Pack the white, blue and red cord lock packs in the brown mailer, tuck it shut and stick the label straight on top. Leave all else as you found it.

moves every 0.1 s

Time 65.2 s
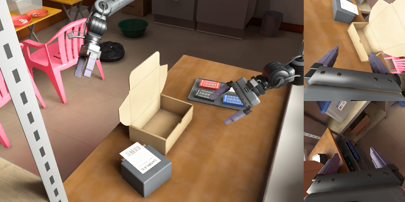C537 R427653496472571436444543571094e491592601 L554655443421561494464462585094e656609505

R500500500500500500474
R504502500500498501500 L499500498499500499500
R509505499501494503500 L498500495498500498500
R519510497502487506500 L496501489495500496500
R530514495502479509500 L492501482491500493500
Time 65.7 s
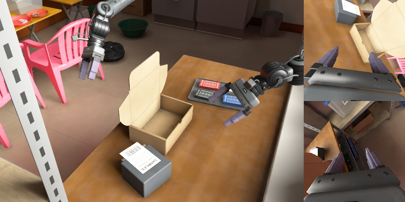C537 R433656495477571434432537563068e492591602 L553656439424564491463469587094e655609504

R539519495503473511500 L490501477489500491500
R543522495504471513500 L489501474488500490500e486506489
R545523495504470513500 L490501474489500490500e489505486
R546522496504469513500e491497498 L491501477489500490500e498503479
R543521496503470513500e490499496 L493501481491499492500e504500478
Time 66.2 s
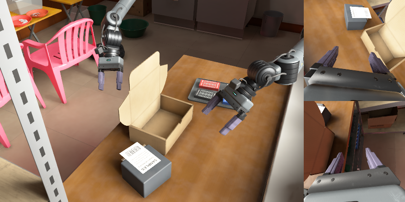C537 R457668492498573432402513516068e488588603 L547656426436573476460495591094e650612495

R541521496503472512500e489500493 L496500488494499495500e504499483
R532517498503478509500e490500493 L498500494e503499490
R521511499502485506500e494501495 L499500498499500499500
R511505500501492503500
R504502500
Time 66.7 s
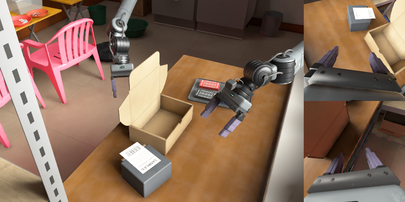C537 R470674491509576436401500487068e484588601 L546656424439575473459500591094e652612490

hold
R500500500500500500500
hold
B498498502
B493493507
B486486514
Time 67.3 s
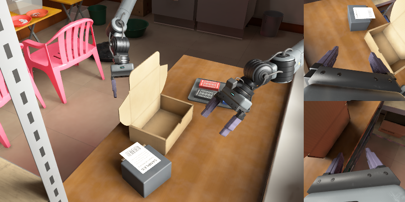C537 R470674491510576436401500485068e483588601 L547656425440574472458500591094e651612493

B478480521
B471473528
B466467533
B462463538
R498499500 B458459542
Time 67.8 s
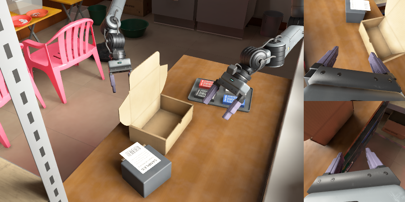C537 R468674503517576438404500473068e469588612 L553656447443574465447500585094e648612523

L500500500 B455455545
B454453547
B453452548
B453453547
R500500500 B454454546
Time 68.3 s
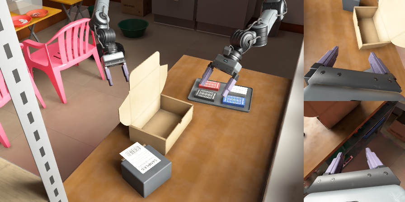C537 R462674518528576442410500456068e444589625 L556656478451574455433500574094e637612569

B456456544
B460460541
B464465536
B469470531
B474475526
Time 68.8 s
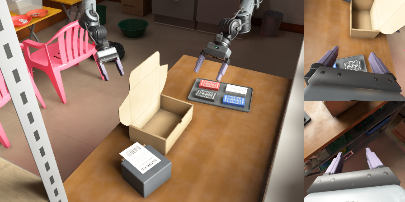C537 R456674529536576446417500444068e421589633 L554656503457574449423500564094e620612606

B481482519
B488489512
B495496506
B498504507
B496515518
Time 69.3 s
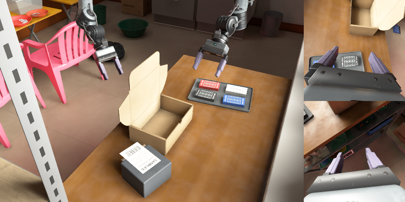C537 R456674530539576448420500440068e416588633 L556656508460574447420500560094e616612617

B491526533
B487536547
B484545558
B482551565
B480554569
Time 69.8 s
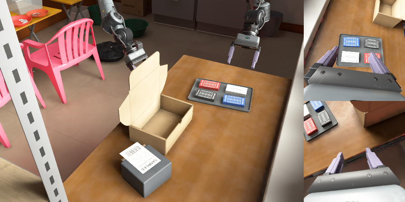C537 R499674525549576457434500425068e435589619 L600656524472574440410500543094e635612640

B480554571
B480553570
B482550565
B484544558
B487536547
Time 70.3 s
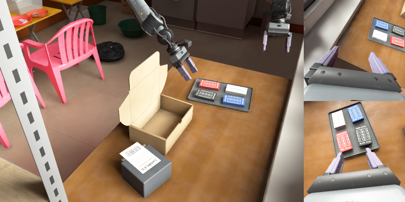C537 R549674532558576470454500411068e464589607 L648656556487575435402500519094e652612677

B491526535
B495515521
hold
hold
hold
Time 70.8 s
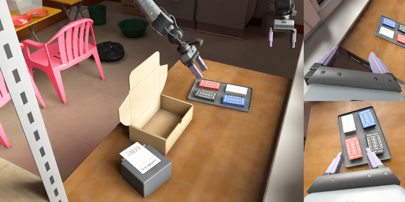C537 R557674534559576473459500409068e472588604 L655656563490574434401500514094e655612688

hold
hold
hold
hold
R506500498
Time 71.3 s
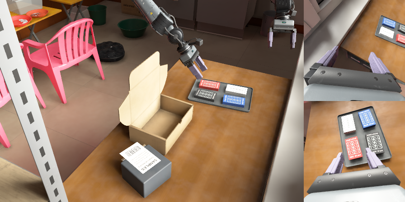C537 R558674534559576473459500409068e472588604 L655656563491574434401500514094e655612688

R514500496
R525500492500499500500
R534500489
R541499486500499500500
R544500486500498500500e530522482
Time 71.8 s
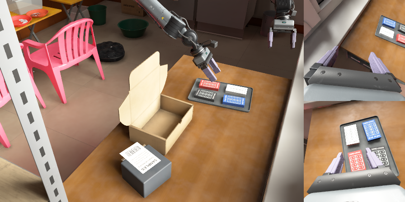C537 R575674528559576474460500408068e481596598 L655656563491575434401500514094e655612688

R543499486500498500500e532520483
R538499488e529516485
R526500491500499500500
R515500495
R507500498
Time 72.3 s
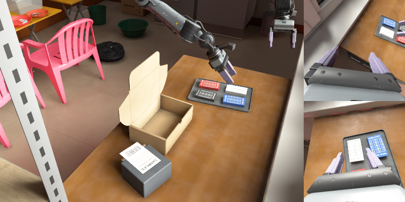C537 R590674523560576476462500407068e494603590 L655656563491575434401500514094e655612688

R503500499
hold
R500500500
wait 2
R503504499
R506509497
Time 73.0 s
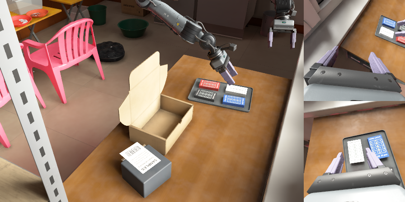C537 R591676522560576476462500407068e495604590 L655656563491574434401500514094e655612688

R511516495e510502488
R514521494e512501484
R510520495e510501486
R505517498e506499489
R501512500e503499493
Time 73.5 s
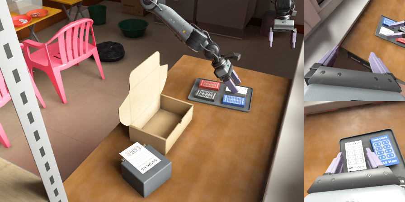C537 R596685520560576476462500407068e500605583 L655656563491574434401500514094e655612688

R499507500
R499503500
R500501500
R501500500500500500472
hold
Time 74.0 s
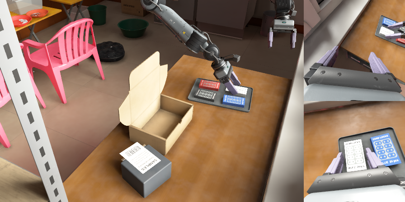C537 R596687520560576476462500407068e501605582 L655656563491574434401500514094e655612688

R500500500
hold
hold
hold
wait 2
R499494500
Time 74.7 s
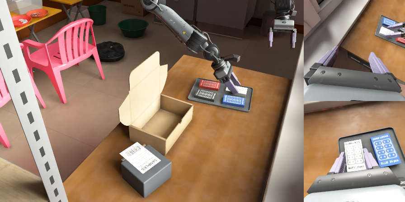C537 R596687520560576476462500407054e501605582 L655656563491574434401500514094e655612688

R498487499
R495479495500504500500
R490475490500508500500
R483476485500513500500
R477479481500517500500e487497512
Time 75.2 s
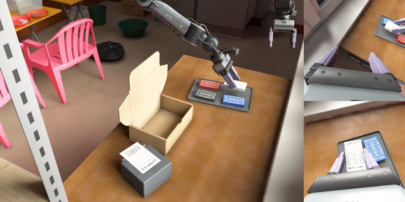C537 R591676516557576469452500412054e495602584 L655656563491574434401500514094e655612688

R475482479500518500500e489498513
R474485479500518500500e491498511
R472488477500519500500e493498510
R471491476500519500500e495499508
R471494477500519501500e497500507
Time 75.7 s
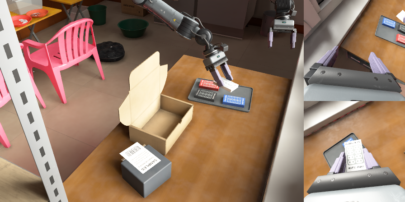C537 R576668504543576451424501435054e490601590 L655656563491574434401500514094e655612688

R471495477499519501500e499501506
R470495477499519500500e501501506
R470495477500518500500e502502504
R470494477500518500500e503503501
R470494476500519500500e504503500
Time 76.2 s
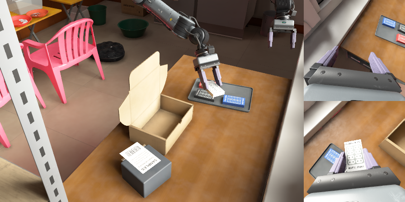C537 R559665492523576440406500465054e490602592 L655656563491574434401500514094e655612688

R470494477500519500500e506503498
R470494478500519500500e506503497
R470495478500519501500e507503495
R469495478500519501500e507502492
R470494478499519500500e507501490
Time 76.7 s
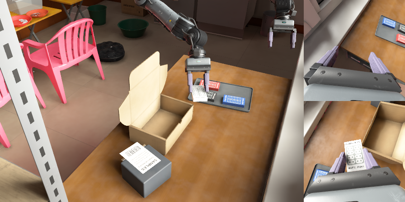C537 R542662480500577436400500501054e494603590 L655656563491575434401500514094e655612688

R469494478500518500500e508501489
R469494479500518500500e508500486
R470495479500519501500e508500484
R470496479500519501500e509499481
R470497480500519500500e509497480
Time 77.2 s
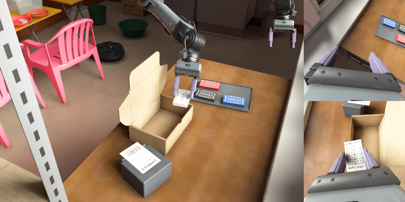C537 R525660468477577440407500536054e499604582 L655656563491574434401500514094e655612688

R470500480500519500500e511496478
R471504481500518501500e513495476
R473507482500517501500
R474508483500517500500
R482506488500512500500
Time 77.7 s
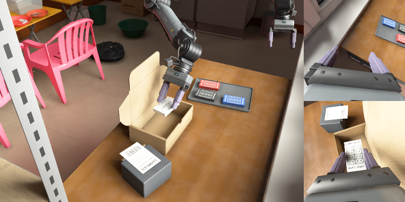C537 R509662458458577451424500565054e506601569 L655656563491574434401500514094e655612688

R490503493500507500500
R495502497
R498502499500502500500
hold
R500500500
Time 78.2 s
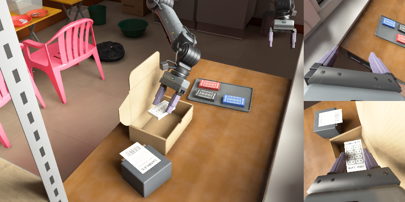C537 R506664456454577455429500571054e508600565 L655656563491575434401500514094e655612688

hold
hold
R499504499
R498511497
R496521496
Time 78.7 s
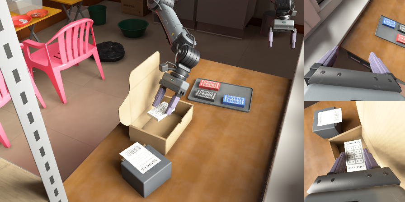C537 R506666456454577455429500571054e509600564 L655656563491574434401500514094e655612688

R495530494
R494534493
R494534493
R496528496
R498521498
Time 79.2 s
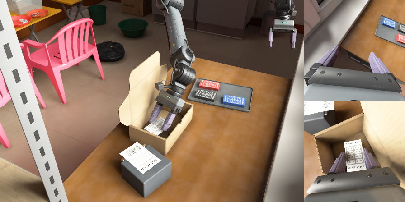C537 R503683452454577455429500571054e519597556 L655656563491574434401500514094e655612688

R499514499
R500507500500500500515
hold
R499501501
hold
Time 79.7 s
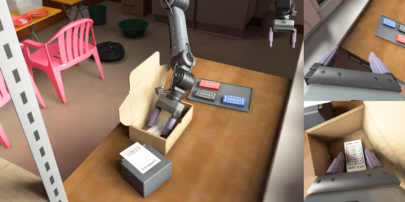C537 R502687452454577455429500571069e523595552 L655656563491575434401500514094e655612688

hold
hold
R502494502
R504486506e485513520
R506474512e478517529
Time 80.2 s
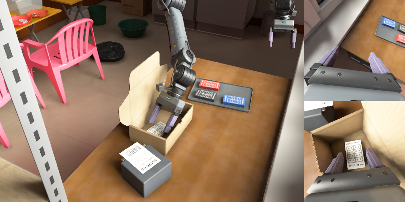C537 R503682454454577455429500571069e520598556 L655656563491574434401500514094e655612688

R509465516e472515533
R513463518499496500500e470511531
R518466518499491500500e472507530
R525475518500483500500e475505529
R531483517500477500500e478505529
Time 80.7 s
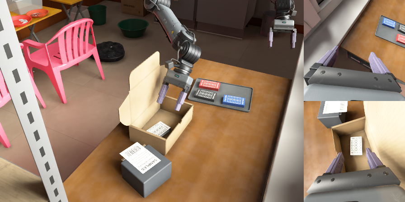C537 R514665464464576447417500556069e505603574 L655656563490574434401500514094e655612688

R533487517500473500500e481504529
R535489516500472500500e484503527
R536493517499472500500e487502524
R536497518499471500500e489500521
R536503519500471500500e490498515
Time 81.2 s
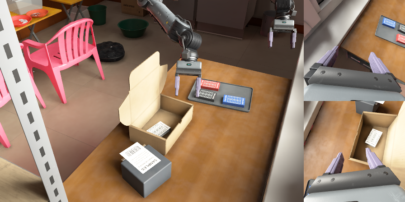C537 R533661473495576435400500507069e497604588 L655656563491575434401500514094e655612688

R537507519500471499500e491498510
R537509519500471499500e491497505
R537509520500472499500e491495500
R536510521500472500500e492494496
R536511522500471500500e494494492
